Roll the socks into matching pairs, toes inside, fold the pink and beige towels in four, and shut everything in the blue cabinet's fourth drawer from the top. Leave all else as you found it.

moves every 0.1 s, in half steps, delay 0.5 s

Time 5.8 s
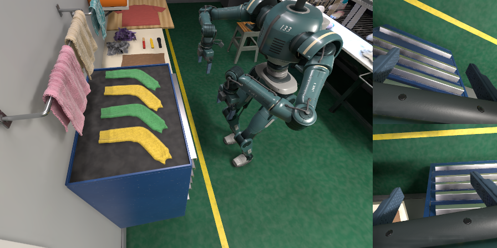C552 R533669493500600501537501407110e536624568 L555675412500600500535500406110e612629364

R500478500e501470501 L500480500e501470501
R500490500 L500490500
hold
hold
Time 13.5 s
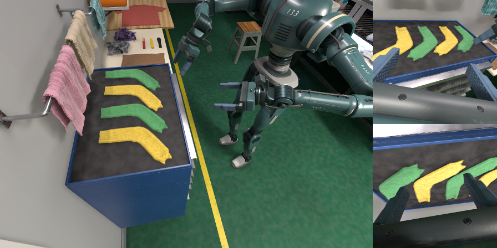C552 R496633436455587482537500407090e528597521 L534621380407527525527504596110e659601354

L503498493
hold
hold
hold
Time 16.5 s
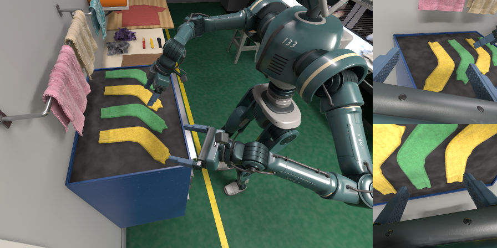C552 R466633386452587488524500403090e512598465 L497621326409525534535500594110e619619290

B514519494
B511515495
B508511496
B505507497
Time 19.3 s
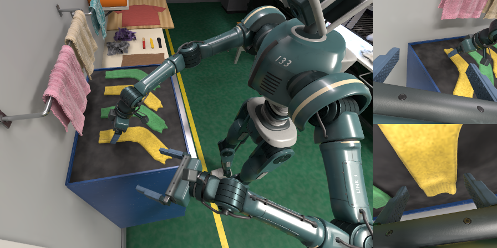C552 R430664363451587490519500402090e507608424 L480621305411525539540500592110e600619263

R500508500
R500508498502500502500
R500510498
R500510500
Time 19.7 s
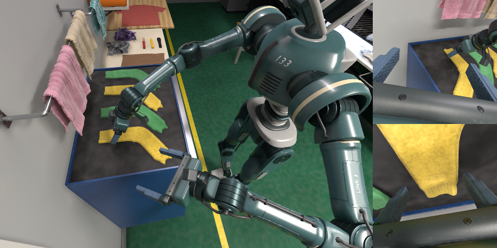C552 R430665363451587490519500402090e508608424 L480621305411525539540500592110e600619263

R500510502
R500510502
R500500500
hold
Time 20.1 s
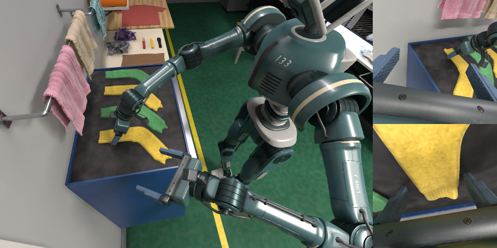C552 R430667363450586491519500402090e508609423 L480621305411525539540500592110e600619263

hold
hold
hold
hold
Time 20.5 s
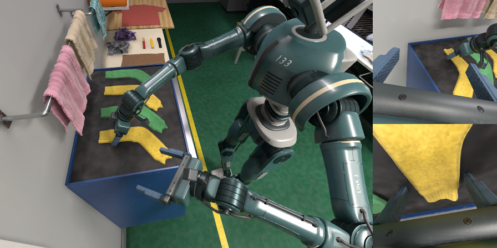C552 R430667363450586491519500402090e508609423 L480621305411525539540500592110e600619263

R500500500500500500496
hold
R500500502500500500496
hold
R500500500500500500496
hold
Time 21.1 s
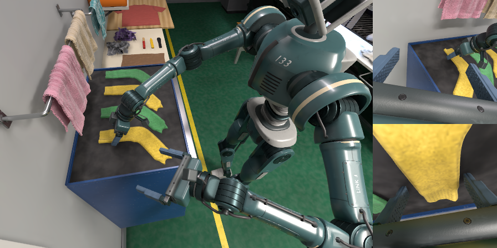C552 R430667363450586491519500402090e508609423 L480621305411525539540500592110e600619263

R500500500500500500496
hold
R500500500500500500496
hold
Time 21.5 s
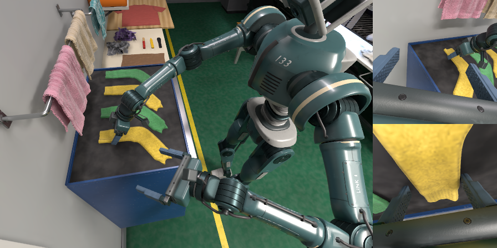C552 R430667363450586491519500402082e508609423 L480621305411525539540500592110e600619263

R500500500500500500496
hold
R500500500500500500496
hold
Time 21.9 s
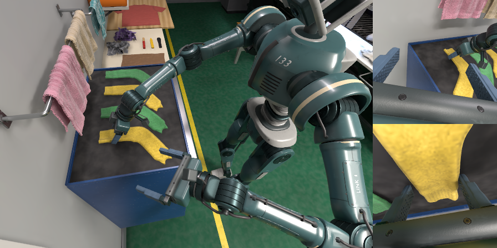C552 R430667363450586491519500402074e508609423 L480621305411525539540500592110e600619263

R500500500500500500496
hold
R500500500500500500496
hold
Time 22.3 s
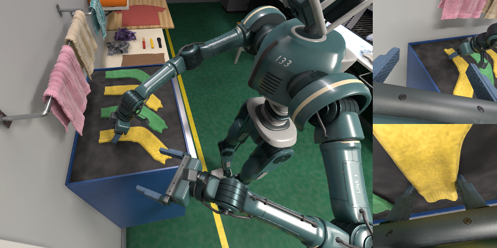C552 R430667363450586491519500402066e508609423 L480621305411525539540500592110e600619263

R500500500500500500496
hold
hold
hold
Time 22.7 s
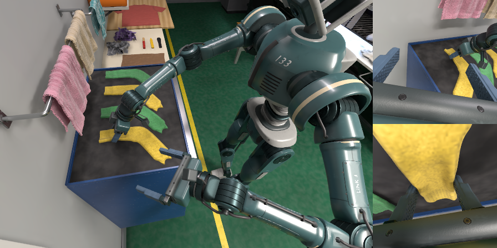C552 R430667363450586491519500402058e508609423 L480621305411525539540500592110e600619263

R500500500500500500496
hold
R500500500500500500496
hold
R500500500500500500496
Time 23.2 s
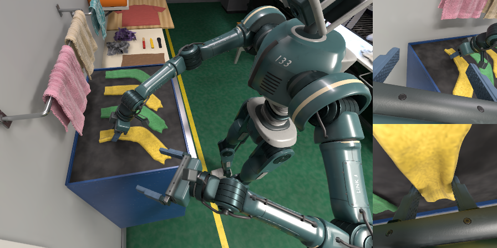C552 R430667363450586491519500402050e508609423 L480621305411525539540500592110e600619263

hold
R500500500500500500496
hold
hold
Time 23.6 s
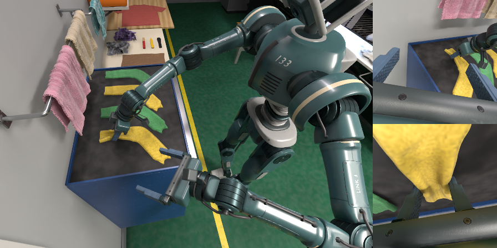C552 R430667363450586491519500402042e508609423 L480621305411525539540500592110e600619263

hold
R500502500500500500496
hold
R500500500500500500496
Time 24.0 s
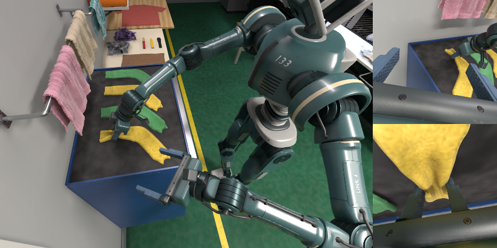C552 R430667363450586491519500402034e508609423 L480621305411525539540500592110e600619263

hold
R500500500500500500496
hold
R500500500500500500497
hold
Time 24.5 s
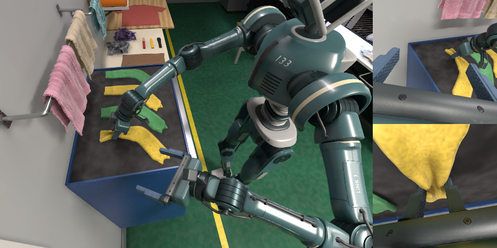C552 R430667363450586491519500402030e508609423 L480621305411525539540500592110e600619263

R500500500500500500496
hold
R500500500500500500496
hold
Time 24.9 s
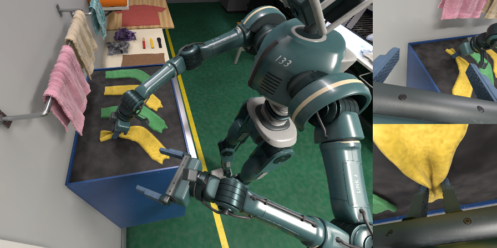C552 R430667363450586491519500402022e508609423 L480621305411525539540500592110e600619263

R500502500500500500497
hold
R500500500500500500497
hold
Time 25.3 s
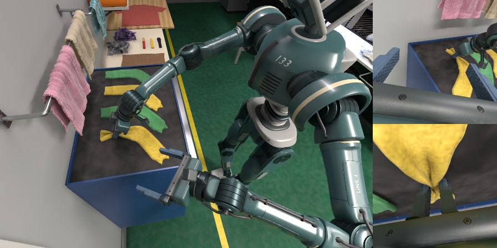C552 R430667363450586491519500402015e508609423 L480621305411525539540500592110e600619263

hold
hold
R502472498
R506442499500500502505
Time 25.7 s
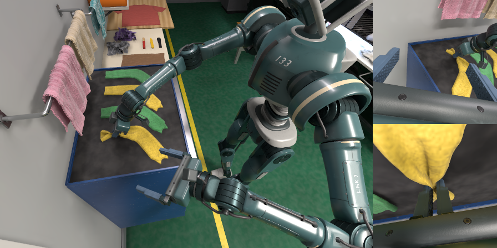C552 R430667363450586491519500402008e508609423 L480621305411525539540500592110e600619263

R509430498
R511432498500500502500
R511432498
R513434498500500502500
R514436501499500504500
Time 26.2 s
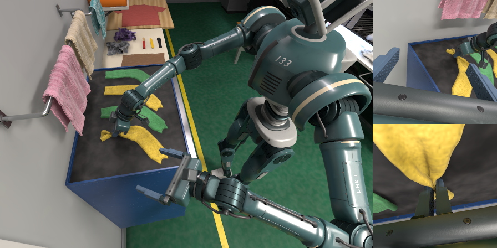C552 R431665363450586491519500402006e508608424 L480621305411525539540500592110e600619263

R514436499499500506500
R514434499499500508500
R517434497499500508500
R518434499499500506500e497478516
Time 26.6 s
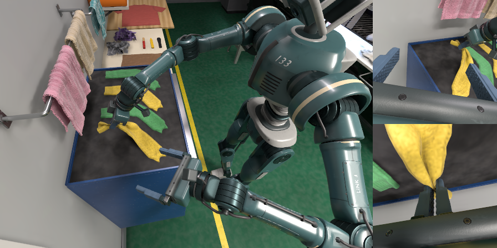C552 R433650363449585490519500402006e505602430 L480621305411525539540500592110e600619263

R520436500499500506500
R522436500499500508500
R524436500499500508500
R525436499499500506500
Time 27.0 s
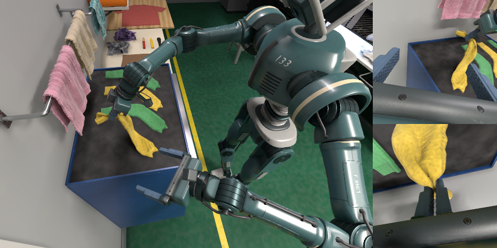C552 R436636363445583490519500402006e503596434 L480621305411525539540500592110e600619263

R527438499499500506500
R528438501499500506500
R530436502499500508500
R531438500499500508500
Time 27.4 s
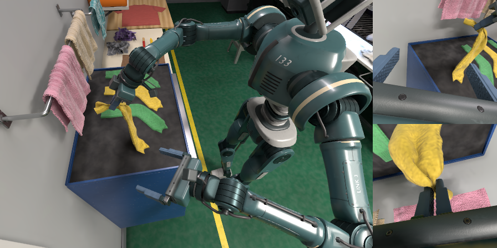C552 R441622363440579489519500402006e502590438 L480621305411525539540500592110e600619263

R533440500499500506500e502480500
R533438500499500506500e504478503
R533444500499500506500
R520464502499500504500
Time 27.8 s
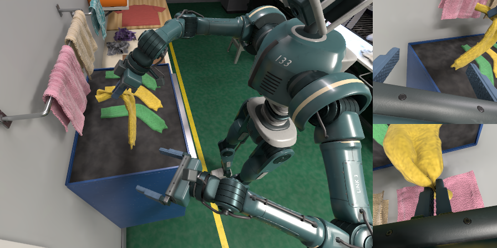C552 R446608363436576488519500402006e502584440 L480621305411525539540500592110e600619263

R506488501500500502500
hold
hold
hold
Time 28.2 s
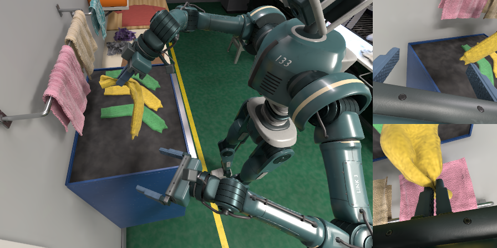C552 R454594363432572487519500402006e503578441 L480621305411525539540500592110e600619263

hold
hold
hold
hold
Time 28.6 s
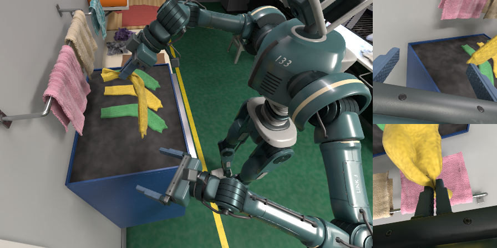C552 R456589363431571487518500402006e503576441 L480621305411525539540500592110e600619263

hold
hold
hold
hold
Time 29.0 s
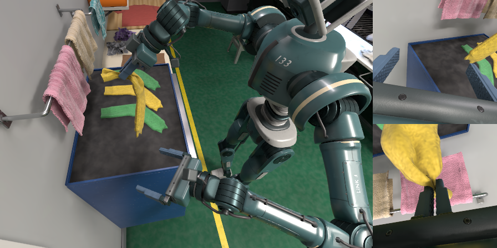C552 R456589363431571487518500402006e503576441 L480621305411525539540500592110e600619263

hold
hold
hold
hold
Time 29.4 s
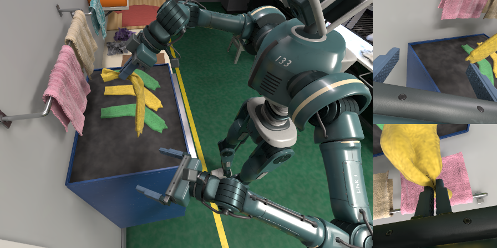C552 R456590363431571487518500402006e503576441 L480621305411525539540500592110e600619263

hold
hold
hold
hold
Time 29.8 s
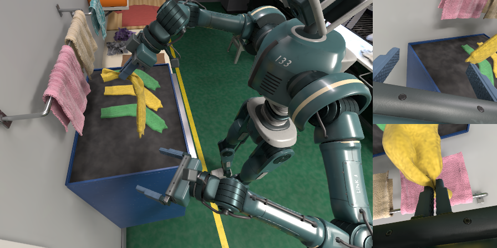C552 R456590363431571487518500402006e503576441 L480621305411525539540500592110e600619263

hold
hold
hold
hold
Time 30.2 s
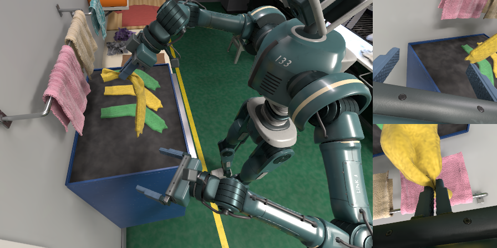C552 R456590363431571487519500402006e503576441 L480621305411525539540500592110e600619263

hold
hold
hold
R516500532500506500500
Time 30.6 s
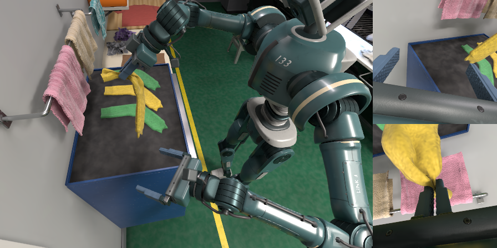C552 R456590363431571487519500402006e503576441 L480621305411525539540500592110e600619263

R533502563500510500500
R536502578500512500500
R535502574500512498500
R532504567500512498500e507488558
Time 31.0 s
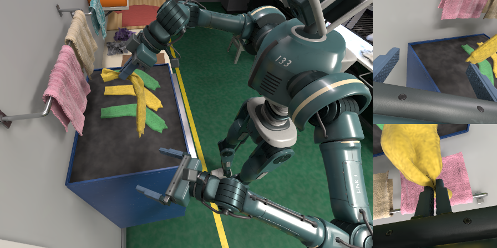C552 R456590363431571487519500402006e503576441 L480621305411525539540500592110e600619263

R533506565500514500500e513470559
R531504565500514500500e519460561
R529506562500512498500e523460553
R526508556500512498500e522468547
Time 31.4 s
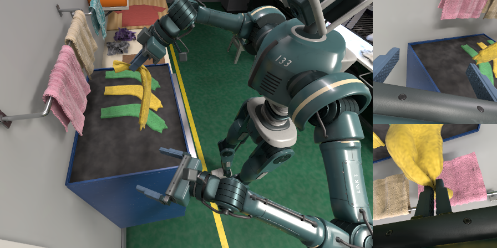C552 R462590376430571492512500401006e503576450 L480621306411525539540500592110e600619263

R523508553500512498500e521474541
R521508551502512498500e517484538
R520508546500512500500e516490534
R518514544500510500500e520486534
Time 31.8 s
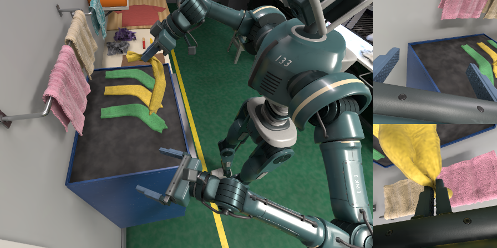C552 R469591391429570498502499400006e505571463 L480621305411525539540500592110e600619263

R519520542500508500500e518492534
R519524540500508500500
R517528540500508500500
R513532537500508498500
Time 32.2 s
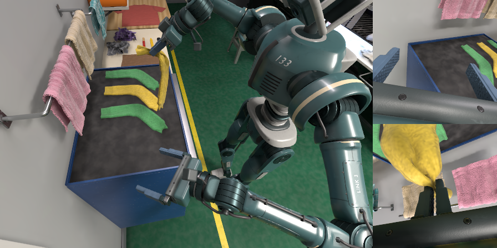C552 R474593402430571505493500400006e510566473 L480621305411525539540500592110e600619263

R512534533500510498500
R509532530502510500500
R503530527502508500500
R496528524500506500500
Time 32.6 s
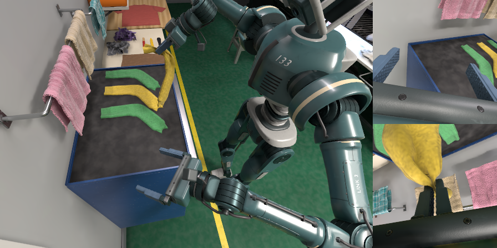C552 R478597411430570509487500401006e514565481 L480621305411525539540500592110e600619263

R484526519
R471524513
R460524509
R456522508
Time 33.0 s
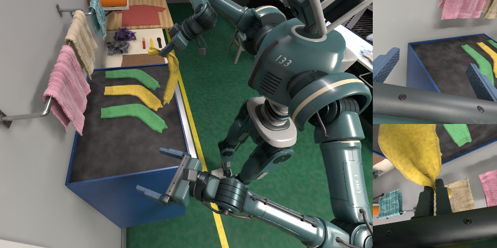C552 R480604418431571514481500402006e515568486 L480621305411525539540500592110e600619263

R458522508
R460524509500498498500
R464522509
R479512506
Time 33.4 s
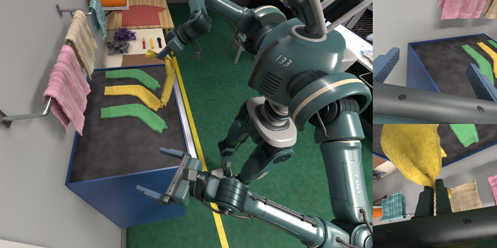C552 R476610422431571515479500402006e516572489 L480621305411525539540500592110e600619263

hold
hold
hold
hold
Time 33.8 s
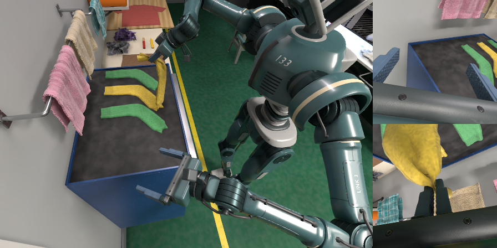C552 R467615424432572515480501402006e516575490 L480621305411525539540500592110e600619263

R485510503498498498500
R468520508
R461524511498498498500
R461524511500498498500
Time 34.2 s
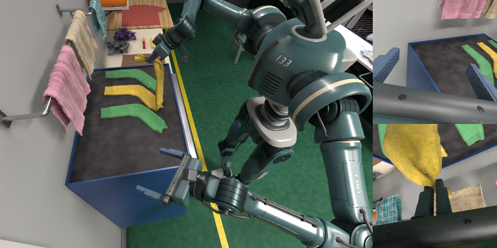C552 R465616424432571515480500402006e516576491 L480621305411525539540500592110e600619263

R464522509500496498500
R464524509
R464526509498498498500
R466526510498496498500
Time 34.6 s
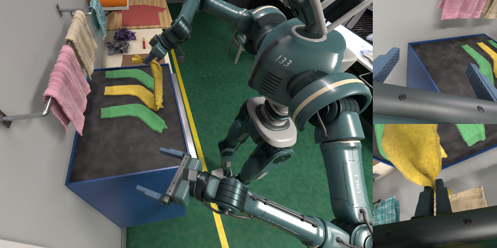C552 R462618425432572513481500402006e516578491 L480621305411525539540500592110e600619263

R466526510501494496500
R466526510501494496500
R466528508499492496500
R468530508499492496500
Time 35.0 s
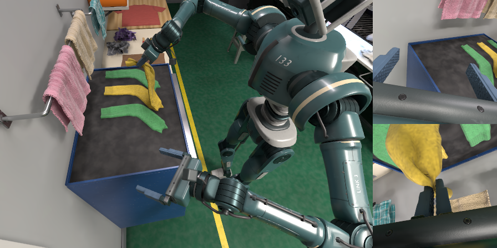C552 R452624428433574512483500401006e516580492 L480621305411525539540500592110e600619263

R468530508499492496500
R468530506499492496500
R468528508499492496500
R468530508501492496500
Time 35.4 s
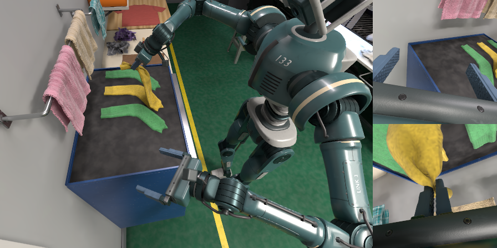C552 R445630429435576509487501401006e516583491 L480621305411525539540500592110e600619263

R470532507501492496500
R470532507499492496500
R470532509499492496500
R470532509499492496500
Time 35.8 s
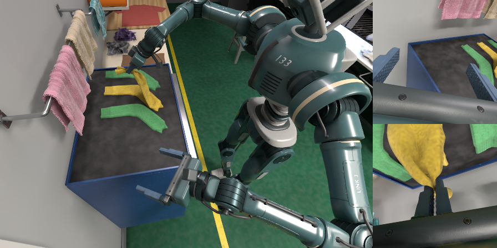C552 R437637431438578504494500400006e515586491 L480621305411525539540500592110e600619263

R472532507499492494500
R474534507501492494500
R474534507501492494500
R474536507499492494500
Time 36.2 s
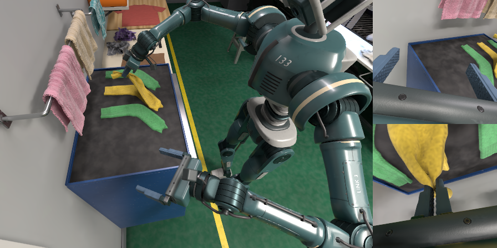C552 R431644433441581500500500400006e514589489 L480621305411525539540500592110e600619263

R475534505499490496500
R474536507499490496500
R474536507499492494500
R479536506501494494500
